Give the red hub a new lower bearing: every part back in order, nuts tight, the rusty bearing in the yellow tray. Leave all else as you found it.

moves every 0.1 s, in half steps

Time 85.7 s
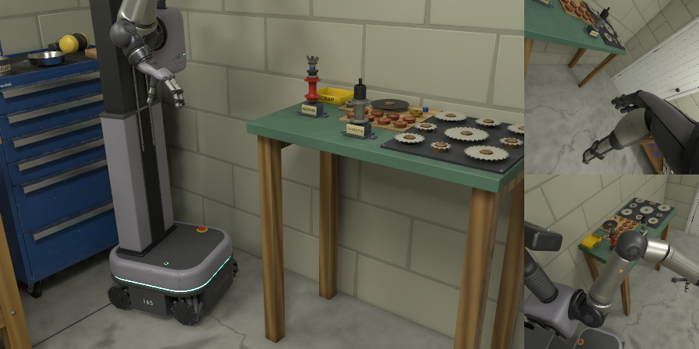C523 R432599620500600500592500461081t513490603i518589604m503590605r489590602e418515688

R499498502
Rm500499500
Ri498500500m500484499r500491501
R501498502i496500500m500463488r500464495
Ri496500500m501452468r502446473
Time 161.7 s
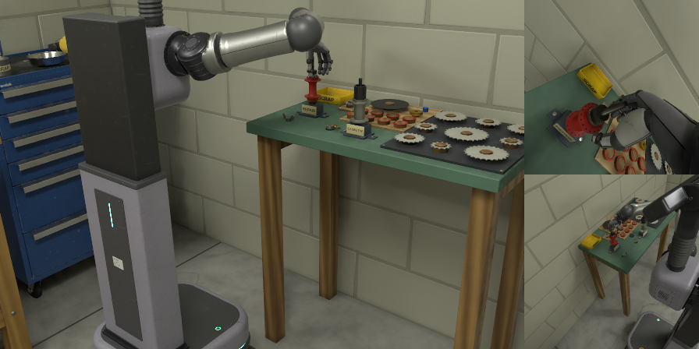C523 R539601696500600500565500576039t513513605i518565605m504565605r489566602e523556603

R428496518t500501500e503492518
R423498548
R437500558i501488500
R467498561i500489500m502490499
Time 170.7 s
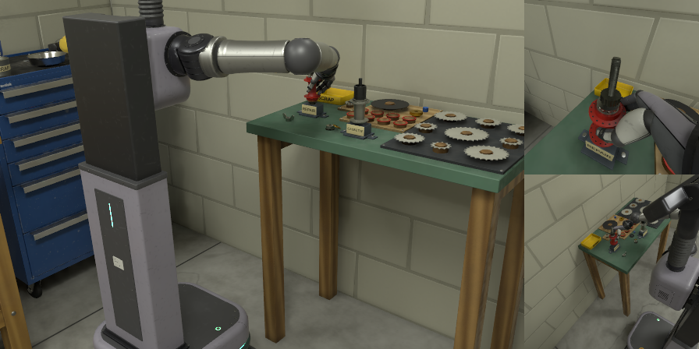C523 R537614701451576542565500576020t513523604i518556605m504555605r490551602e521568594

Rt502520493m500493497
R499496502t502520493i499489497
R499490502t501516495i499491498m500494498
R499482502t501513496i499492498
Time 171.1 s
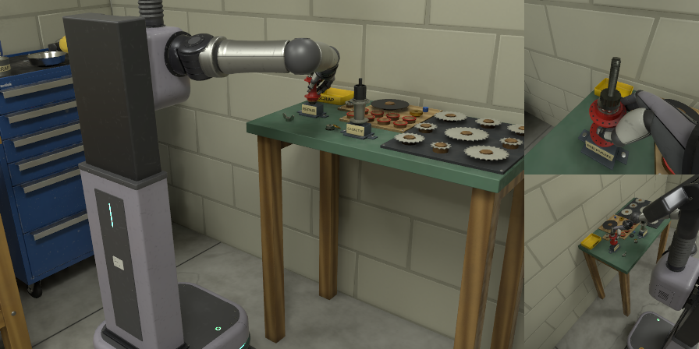C523 R537614701451576542565500576019t513524604i518555605m503555605r490550602e521567594

R498474501m500495498
R498474499
hold
hold
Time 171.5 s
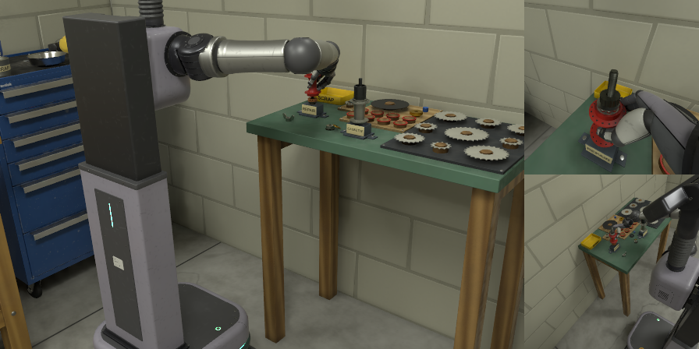C523 R538610701451576542565500576019t513524604i517555605m503555605r490550602e521567594

Rt502514496
R498496501t502517495i500490497m501494498
Rt502519494i500489497m501493498
R498490501
R498460501
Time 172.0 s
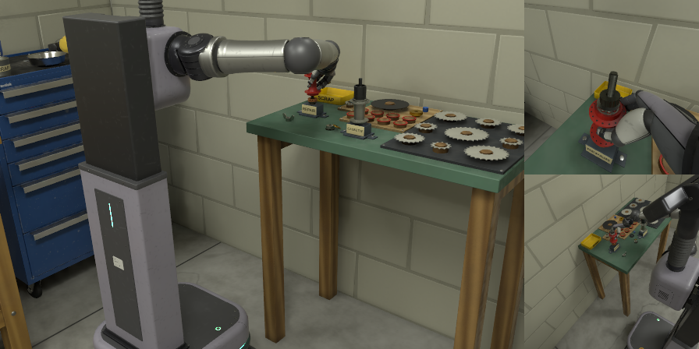C523 R538610701451576542565500576019t513524604i518555605m503555605r490550602e521567594

R498424501
R498398499
R496388499
R498384499
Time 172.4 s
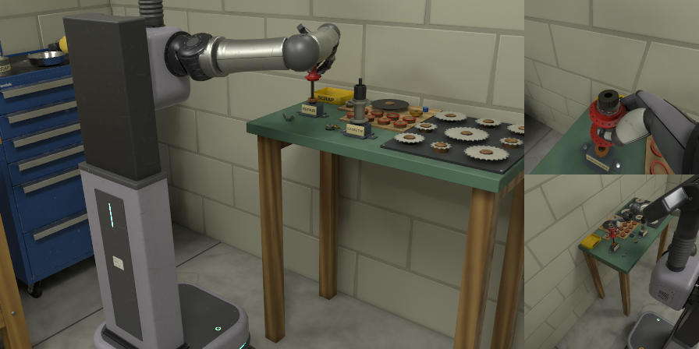C523 R538596701451576543566500576019t512524604i518555605m503555605r490550602e520565593

R498384501
R498384501e503480511
R493390494e502482509
R481420457
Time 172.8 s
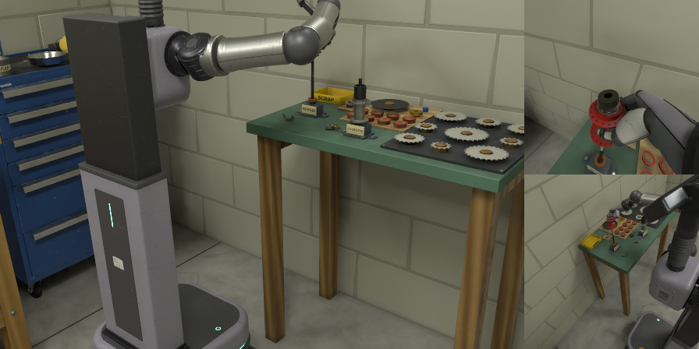C523 R537577701451576542565500576019t512524604i518555605m503555605r490550602e521561595

R468456418
R458492389
R455518383
R462556403
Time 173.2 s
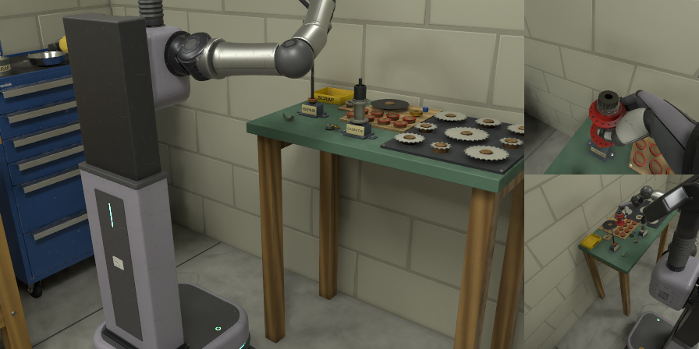C523 R533572688452576543566499575019t512524604i518555605m503555605r490550602e515569583

R473590429
R483616459t503519493i499489496
R492628479
R495632488
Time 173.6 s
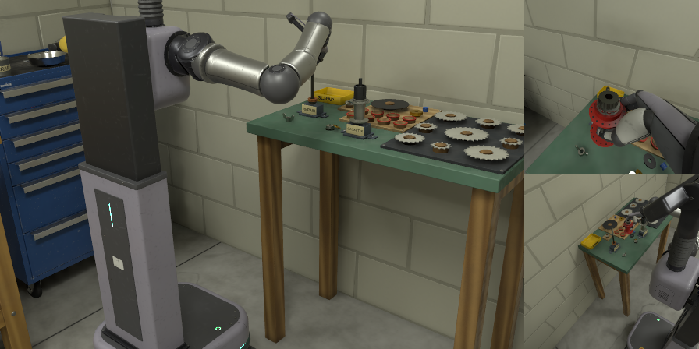C523 R529587676452576543566499575019t513524604i518555605m503555605r490550602e506580574

R498634493
R498634493
R497632495
R499614496
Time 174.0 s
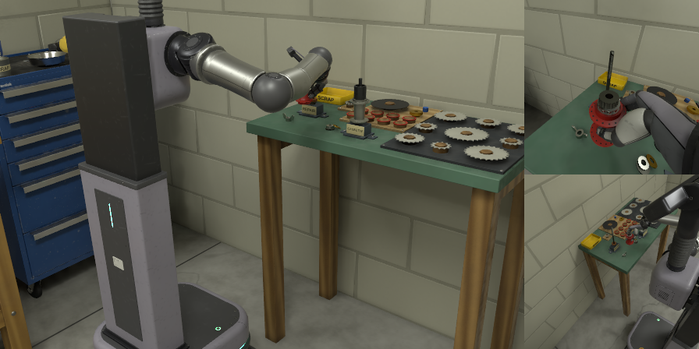C523 R529612674451576543565500576019t513524604i518555605m503555605r490550602e502583571

R499592498
R499564498
R498542499498500499500
R498522499
